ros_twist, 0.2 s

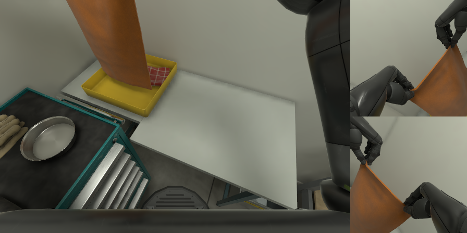R 528 133 457, 35 -2 -94, 94 -6 35, 0, tips 14 41 125, 21 51 126, 4 50 125, -13 47 122, -28 49 109. L 609 318 457, 25 -23 -94, -68 65 -34, 0, tips 15 -36 125, 20 -51 126, 5 -48 125, -13 -47 122, -28 -49 109. Base. Head 0 55. Camera 72 3 533, 56 0 -83, 0 -100 0

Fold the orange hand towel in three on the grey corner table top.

right_twist: {linear: {x: 0.005, y: 0.002, z: -0.002}, angular: {x: 0.00, y: 0.00, z: 0.00}}
right_gripper: {position: 0.000}
right_thumb: {thumb_x: 0.000, thumb_y: 0.000, thumb_z: 0.000}
right_index: {index_x: 0.000, index_y: 0.000, index_z: 0.000}
right_middle: {middle_x: 0.000, middle_y: 0.000, middle_z: 0.000}
right_ring: {ring_x: 0.000, ring_y: 0.000, ring_z: 0.000}
right_little: {little_x: 0.000, little_y: 0.000, little_z: 0.000}
left_twist: {linear: {x: 0.006, y: 0.002, z: -0.003}, angular: {x: 0.00, y: 0.00, z: 0.00}}
left_gripper: {position: 0.000}
left_thumb: {thumb_x: 0.000, thumb_y: 0.000, thumb_z: 0.000}
left_index: {index_x: 0.000, index_y: 0.000, index_z: 0.000}
left_middle: {middle_x: 0.000, middle_y: 0.000, middle_z: 0.000}
left_ring: {ring_x: 0.000, ring_y: 0.000, ring_z: 0.000}
left_little: {little_x: 0.000, little_y: 0.000, little_z: 0.000}
cmd_vel: {linear: {x: -0.016, y: 0.000}, angular: {z: -0.07}}
head: {pan: 0.00, tilt: 0.00}
